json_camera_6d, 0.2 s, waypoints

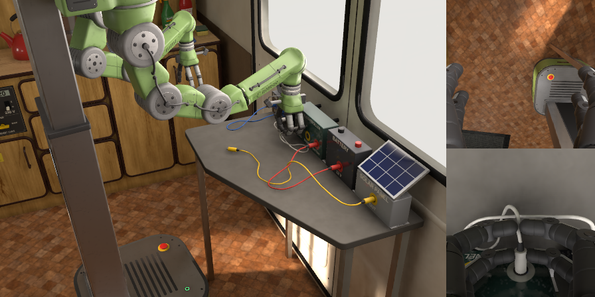R 221 -52 1563, 2 87 49, -32 -46 83, 1, tips 18 -10 129, 18 7 129, -18 13 129, -18 -14 130. L -133 -260 1877, 6 86 51, 44 44 -78, 126, tips 18 74 147, 18 -74 147, -18 -74 147, -18 74 147. Base. Camera 802, -6 -86 -51
{"right": {"position": [0.221, -0.052, 1.563], "rotation": [-0.946, 0.176, -0.272, -0.323, -0.463, 0.826], "gripper": 0.001, "thumb": [0.018, -0.010, 0.129], "index": [0.018, 0.007, 0.129], "middle": [-0.018, 0.013, 0.129], "ring": [-0.018, -0.014, 0.130]}, "left": {"position": [-0.133, -0.260, 1.877], "rotation": [0.895, -0.271, 0.353, 0.441, 0.437, -0.784], "gripper": 0.126, "thumb": [0.018, 0.074, 0.147], "index": [0.018, -0.074, 0.147], "middle": [-0.018, -0.074, 0.147], "ring": [-0.018, 0.074, 0.147]}, "base": [0.000, 0.000, 0.000]}

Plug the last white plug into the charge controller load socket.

{"right": {"position": [0.210, -0.069, 1.549], "rotation": [-0.924, 0.205, -0.322, -0.381, -0.456, 0.805], "gripper": 0.019, "thumb": [0.018, -0.016, 0.131], "index": [0.018, 0.017, 0.131], "middle": [-0.018, 0.015, 0.131], "ring": [-0.018, -0.015, 0.131]}, "left": {"position": [-0.133, -0.260, 1.877], "rotation": [0.896, -0.271, 0.353, 0.441, 0.438, -0.783], "gripper": 0.126, "thumb": [0.018, 0.074, 0.147], "index": [0.018, -0.074, 0.147], "middle": [-0.018, -0.074, 0.147], "ring": [-0.018, 0.074, 0.147]}, "base": [0.000, 0.000, 0.000]}
